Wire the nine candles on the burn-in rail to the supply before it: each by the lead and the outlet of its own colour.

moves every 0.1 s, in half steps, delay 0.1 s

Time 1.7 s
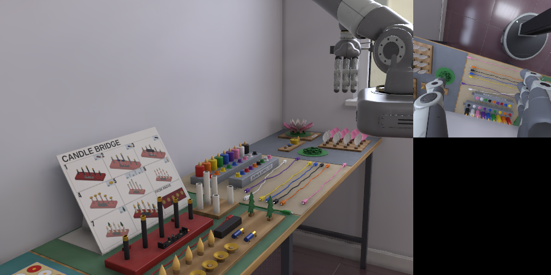C514 R634551663500600500465500406152t500408676i530590678m500590678r470590678e578461584

hold
Ri500503499r500503499
Ri500513494r500513494
Ri500520490r500520490
Ri500528482r500528482
Ri500522485r500522485
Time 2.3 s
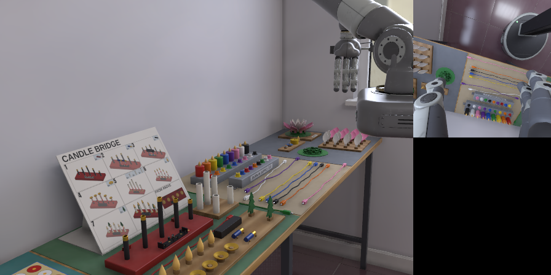C514 R634551663500600500465500406152t500408676i530605672m500590678r470605672e578461584

Ri500515489r500515489
Ri500508494r500508494
hold
Rt500501500m500499500
R500498500t500509500m500491500
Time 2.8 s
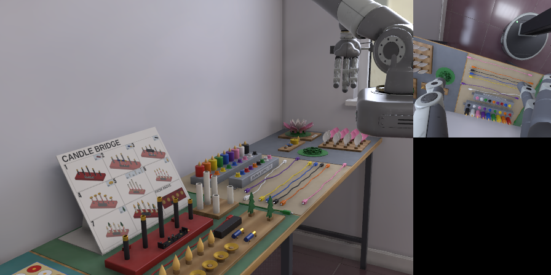C514 R634551663500600500465500406152t500407676i530624658m500590678r470624658e578461584

R500496500t500512500m500488500
R500494500t500511500m500489500
Rt500509499m500490499
Rt500508499m500489499
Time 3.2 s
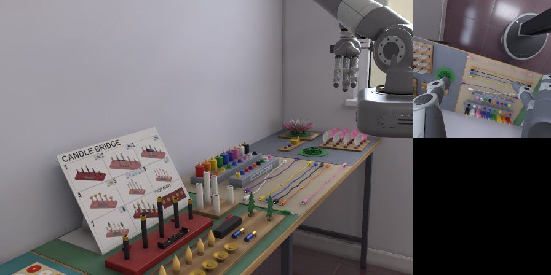C514 R634550663500600500465500406135t500419676i530623658m500577679r470623658e579460584

Rt500507500m500489500
Rt500507500m500488500
Rt500507500m500488500
Rt500507500m500488500 B500500501
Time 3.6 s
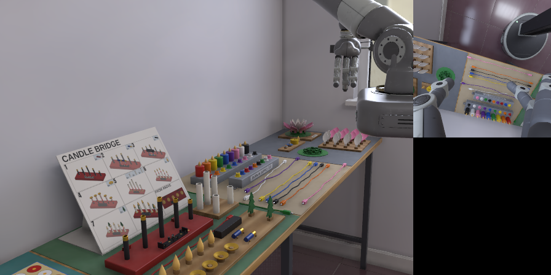C514 R634550663500600500465500406113t500427676i530623658m500564678r470623658e579460584

Rt500508500m500488500 B500500506
Rt500508499m500488499 B500500514
Rt500509500m500488495 B500500522
Rt500510500m500488489 B501500530
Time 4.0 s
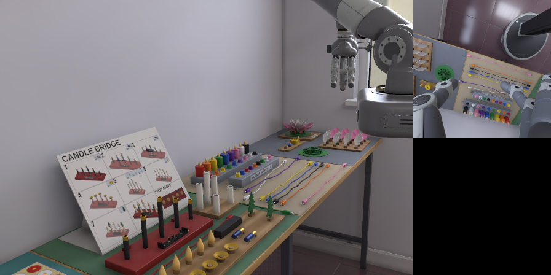C514 R630550663500600500467500406090t500436676i530623658m500549678r470623658e577460583

R498500500t500510500m500487483 B501500538
R496500499t500510500m500489487 B501500545
Rt500509499m500490492 B501500551
Rt500511493m500490498 B501500557
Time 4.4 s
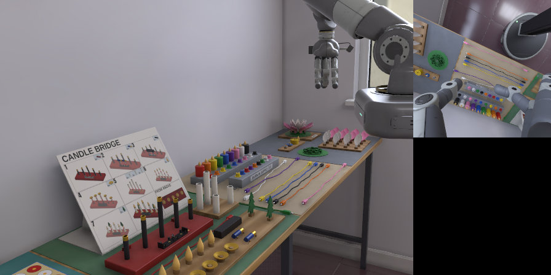C514 R609550662500600500479500402064t500446676i530623658m500533661r470623658e568460576

Rt500512488m500488499 B501500562
Rt500512485m500495500 B501500567
Rt500513487m500495500 B501500571
R498500498t500510492m500497500 B501500575
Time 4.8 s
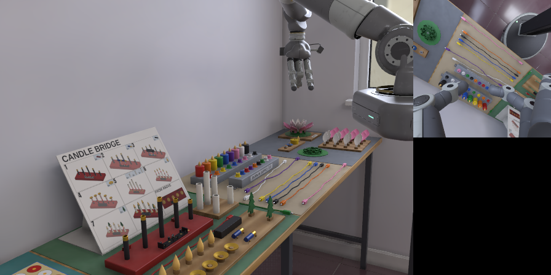C514 R579550654500600500499500400039t500461664i530623658m500523660r470623658e556460563

Rt500508496 B502500578
Rt500505499 B502500580
Rt500505500 B502500581
Rt500507501 B501500581
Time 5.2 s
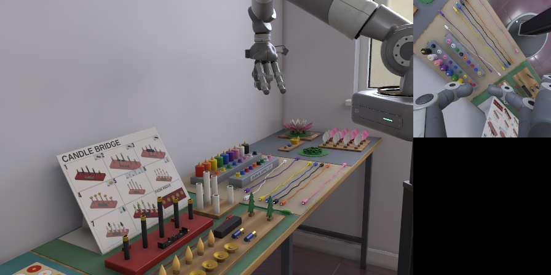C514 R544550637500600500523500403027t500470657i530623658m500520660r470623658e544460543

B501500581
Rt500505500 B501500580
Rt500501499i500501499m500496498r500501499 B502500577
Rt500501500m500500501 B502500574
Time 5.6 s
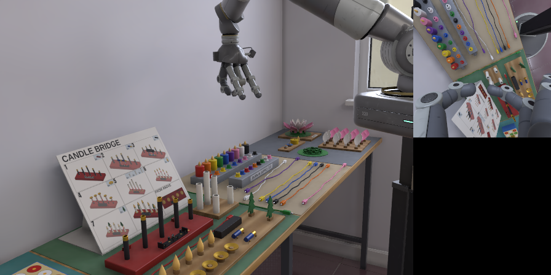C514 R514550611500600500546500411020t500476658i530623658m500520660r470623658e537460520

Rt500501499m500497499 B501500570
Rt500501500i500502498m500502501r500502498 B501500566
Rt500501500 B501500561
B501500556
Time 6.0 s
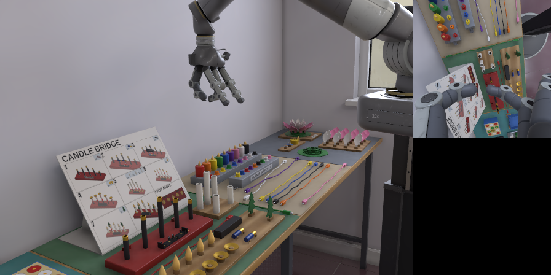C514 R494550584500600500564500423018t500477657i530623659m500518659r470623659e536460499

R500500502i500503497r500503497 B501500549
B501500542
B501500535
B501500528
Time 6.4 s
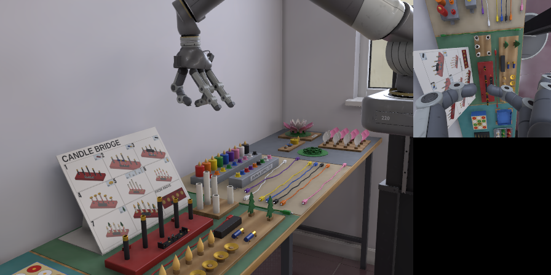C514 R484550563500600500575500433019t500477657i530622659m500520660r470622659e538460484

R502500500 B500500520
R502498502 B500500512
R501498504 B499500505
B493500503
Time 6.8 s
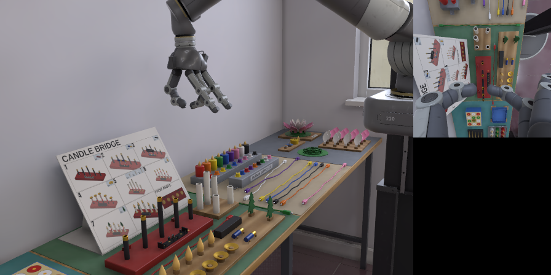C514 R481550555500600500578500438019t500477657i530622659m500520660r470622659e539460478

B482500505
B470500509
B459500512
B449499515
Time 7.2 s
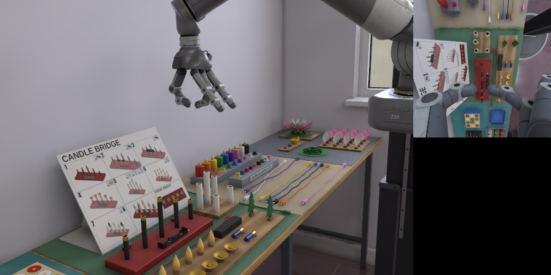C514 R486550560500600500579500439019t500477657i530622659m500520660r470622659e544460483

B443499518
B439499518
B437499518
B438499519
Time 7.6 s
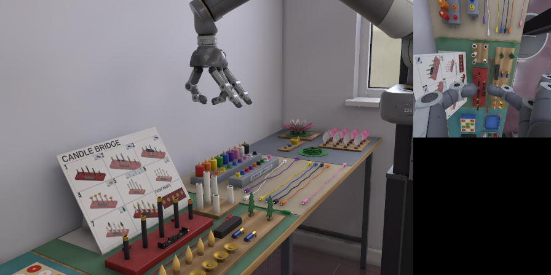C514 R499550573500600500583500444019t500477657i530622659m500520660r470622659e561460498

B441499518
B447499516
B455499514
B465499511
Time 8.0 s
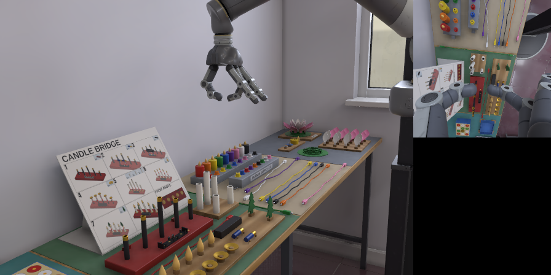C514 R511550586500600500586500448019t500477657i530622659m500520660r470622659e577460515

B475500507
B487500502
B497500498
B502500491
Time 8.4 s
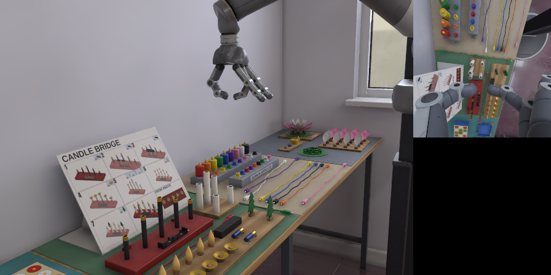C514 R515550591500600500586500450019t500477657i530622659m500520660r470622659e584460523

B502500481
B501500470
R503500507 B501500460
B502500452
